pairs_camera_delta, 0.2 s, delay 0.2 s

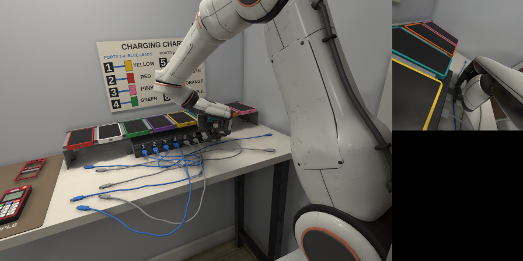R 82 36 814, 18 88 43, 93 -29 21, 0, tips 22 58 156, 26 75 158, 9 64 89, -15 61 79, -32 60 72. Base. Camera 343, -7 -93 -36

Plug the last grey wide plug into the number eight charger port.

position x=-4 y=-4 z=+7 rotation rx=-0.1 ry=+0.0 rz=+0.5 thumb thumb_x=+5 thumb_y=+20 thumb_z=-12 index index_x=+4 index_y=-19 index_z=-12 middle middle_x=+0 middle_y=+1 middle_z=-1 ring ring_x=+0 ring_y=+0 ring_z=+0 little little_x=+1 little_y=+0 little_z=+0 | base forward=+0 left=+0 turn_left=+0.0
